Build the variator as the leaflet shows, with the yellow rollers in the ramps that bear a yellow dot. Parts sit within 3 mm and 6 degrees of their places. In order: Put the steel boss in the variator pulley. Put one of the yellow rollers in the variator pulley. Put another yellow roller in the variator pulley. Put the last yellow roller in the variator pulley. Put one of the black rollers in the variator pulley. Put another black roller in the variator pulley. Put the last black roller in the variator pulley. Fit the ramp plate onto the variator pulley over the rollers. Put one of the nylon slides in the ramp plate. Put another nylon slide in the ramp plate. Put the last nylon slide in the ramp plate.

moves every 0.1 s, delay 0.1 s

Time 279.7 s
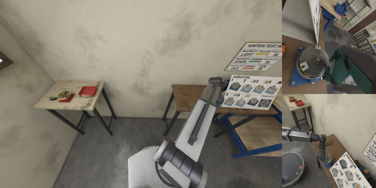C548 R661670374489599500581510443001t518532604i519562605m507535581r492530573l482531566e626617368

Rm500499496l501500497
Rr500500497
Rt500501499m500500499l501500500
Ri500497499m500500501r499500499
Rm500500502r499500501l500500502
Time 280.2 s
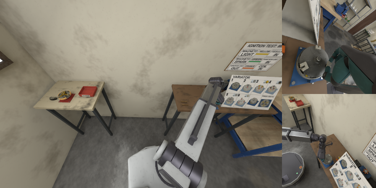C548 R661670374489599500581509443000t518532604i519562605m507534577r492530570l483531562e626617368

Rt500500499m500501503r499500502l500500503
Rm499501503l500500504
R499500501m499501503r500501502
Rt500502499
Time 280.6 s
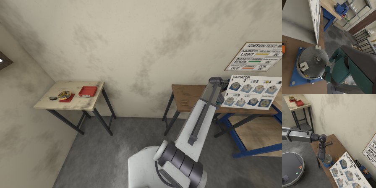C548 R661670374489599500581509443001t518531604i518562605m507534580r491530572l482531565e626617368

Ri501496498m500500499r500500499l501501500
Rt500503499m500499498r500499497l501500498
Rm500499497r500499496
Rt500501499i500497499
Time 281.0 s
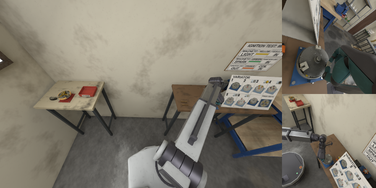C548 R661670374489599500581509443001t518532604i519562605m506534580r492530572l482531564e626617368

R499501501m501500500r500500499l501500501
R499503501i500498499m500501502r500500501l501501502
R499503501500501500500t500500499m500501503r500501502l501501503
Rl500501503
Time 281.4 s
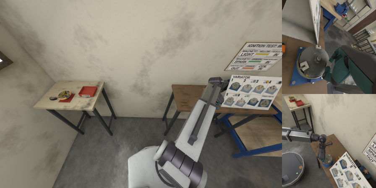C548 R661671374489599500581509443001t518532604i518562605m507534579r492530572l483531564e626618368

R499501501m500501502r500501501
R498501500t500502499i501496498r500500499l500500501
Rt500503499i501495498m500499498r500499497l501500499
R498501500m500499496r500499496l501500497
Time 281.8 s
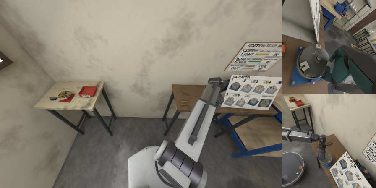C548 R661671374489599501581510442001t518532604i518562605m507535582r492531574l482531566e625618368

Rr500499496l501500497
R499501501m500499497r500499496
R500501501499500499500t500501499i501496498
R500501501499500498500i500497498m500500501r499500499l501500501
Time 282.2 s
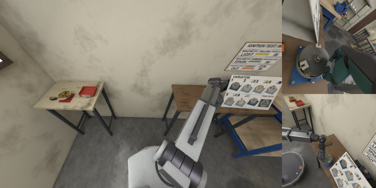C548 R661672374489599501581510442000t518532604i518562605m507534578r492530570l483531563e625619368

R500500500500500498500t499500499i500497499m500501502r499501501l501500502
R500500500500500497500m500501503r499501502l500500503
R500501501501500497500m500501503r500501502l500501503
R499501502502500497500t500502499i501496498m500500501
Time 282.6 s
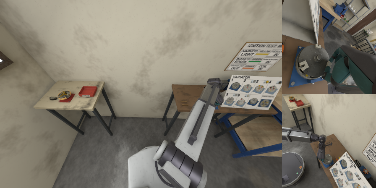C548 R661672374493600500581506442001t518532604i518562605m507534579r492530572l482531564e624620368

R499500501502500498500m500500499r500500498l501500500
R499500501r500499497l501500499
Rm500500498
Rt500501499i500497498m500500499
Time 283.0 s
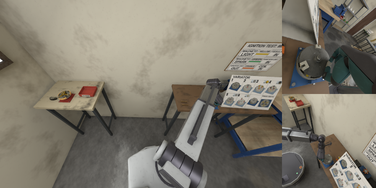C548 R661672374495600502581506442001t518532604i519562605m507534579r492530572l482531564e623620367

Ri500498499m500499500r500500499
Rt500500499i500499500m500500501r500501500
Rt500499500i501500500r500500501
Ri500501500
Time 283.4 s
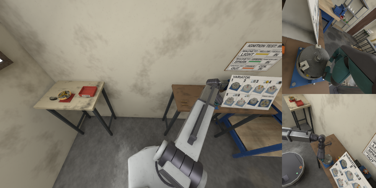C548 R661672374495600502581506442001t518532604i518562605m507534579r492530571l482531564e623620367

Rt500499500
Rt500498500i500501500r500500499
Rt500496501i500503500r500500499
Rt499493500i499507500m500501502r500500501l500500502
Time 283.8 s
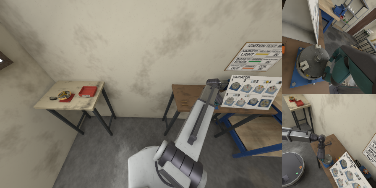C548 R661672374495600502581506442004t518530604i518564605m507534579r492530572l483531564e623620367

Rt499496500i499506500m500501505r499501503l500500504
Rm499502506l500500504
Rr499501503l500500504
Rm500501503r500501503l500501502
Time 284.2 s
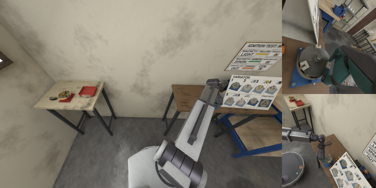C548 R661672374495600502581506442012t517525604i518570605m506535584r491531575l482531567e623620367

Rl500501502
Rl500501502
hold
R499497501t500499500i500501500
R499485501t499495501i499505500
R499471502t499493502i499507500
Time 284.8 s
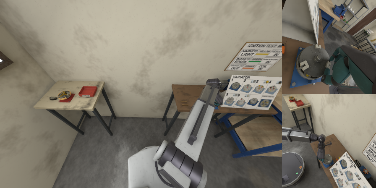C548 R661671374495600502581506442013t517525604i518571605m507536586r491532578l482532570e623618367

R498458504499500498500
R497451506498500497500
R496458506498501497500
R497472505498501497500
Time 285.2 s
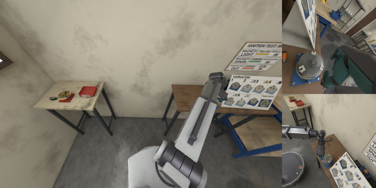C548 R660655375497600501581503442023t516518606i517577606m507536586r491532578l482532570e621606368

R498487504
hold
hold
hold
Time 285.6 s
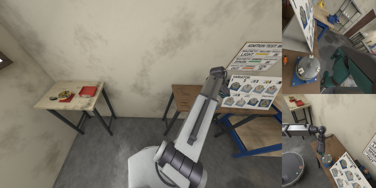C548 R660648376499600500581500441023t516518606i517577606m507536586r491532578l482532570e620601370

hold
hold
hold
hold
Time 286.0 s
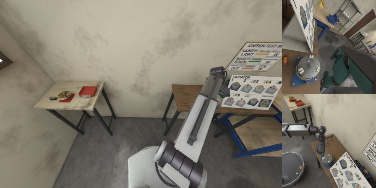C548 R660648376499600500581500441023t516518606i517577606m507536586r491532578l482532570e620601370

hold
hold
hold
hold
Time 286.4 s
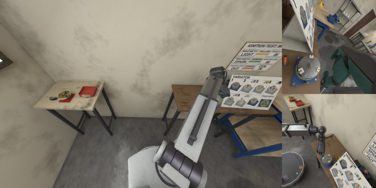C548 R660648376499600500581500441023t516518606i517577606m507536586r491532578l482532570e620601370

done
